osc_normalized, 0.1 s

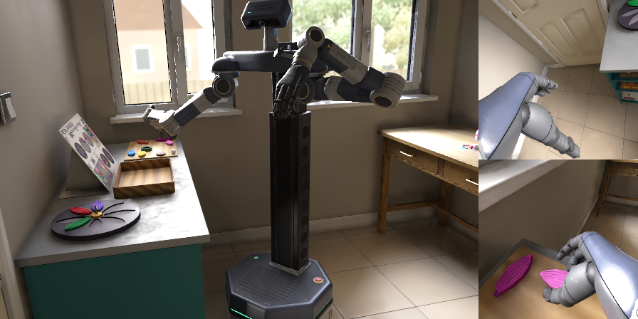R -52 -764 48, -31 -53 -79, -86 50 0, 35, tips 15 12 125, 15 81 125, 7 43 74, -10 40 66, -21 39 59. L 394 296 344, 0 0 -100, -100 0 0, 96, tips 15 12 123, 21 -106 124, 4 -106 125, -13 -107 122, -28 -104 102. Base. Camera 1420 916 547, -75 -60 -28, -61 79 -4

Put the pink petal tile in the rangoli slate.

[0.003, -0.001, -0.020, 0.000, 0.001, -0.007, 0.27, 0.000, 0.000, 0.000, 0.000, 0.000, 0.000, 0.000, 0.000, 0.000, 0.000, 0.000, 0.000, 0.000, 0.000, 0.000, 0.000, 0.000, 0.000, 0.000, 0.000, 0.000, -1.00, 0.000, 0.000, 0.000, 0.000, 0.000, 0.000, 0.000, 0.000, 0.000, 0.000, 0.000, 0.000, 0.000, 0.000, 0.000, 0.000, 0.000, 0.000]
